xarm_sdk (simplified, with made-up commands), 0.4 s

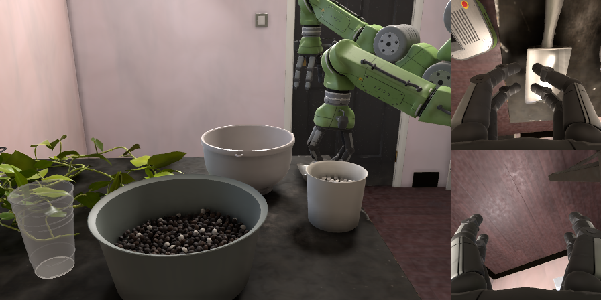R 290 -625 1081, 0 0 -100, 71 71 0, 126, tips 18 -74 147, 18 74 147, -18 74 147, -18 -74 147. L 440 -232 951, 8 -1 -100, 94 -33 8, 16, tips 18 17 147, 18 -16 146, -18 -16 146, -18 16 146. Camera 966 626 1318, -27 -91 -32, -95 30 -2
right.set_servo_cartesian([290.4, -624.9, 1080.7, 179.8, -0.1, 135.1])
right.set_gripper_position(850)
right.move_thumb(18.4, -73.8, 146.7)
right.move_index(18.4, 73.6, 146.7)
right.move_middle(-18.4, 73.6, 146.7)
right.move_ring(-18.4, -73.7, 146.7)
left.set_servo_cartesian([440.3, -232.0, 951.1, 175.5, -1.3, 70.6])
left.set_gripper_position(111)
left.move_thumb(18.4, 16.6, 146.6)
left.move_index(18.4, -15.9, 146.4)
left.move_middle(-18.4, -16.0, 146.1)
left.move_ring(-18.4, 15.9, 146.1)

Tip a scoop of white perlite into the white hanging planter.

right.set_servo_cartesian([290.4, -624.8, 1080.7, 179.8, -0.1, 135.1])
left.set_servo_cartesian([439.7, -229.4, 970.1, 174.5, -1.4, 70.6])
left.set_gripper_position(228)
left.move_thumb(18.4, 24.7, 146.6)
left.move_index(18.4, -24.4, 146.4)
left.move_middle(-18.4, -24.0, 146.1)
left.move_ring(-18.4, 23.9, 146.1)
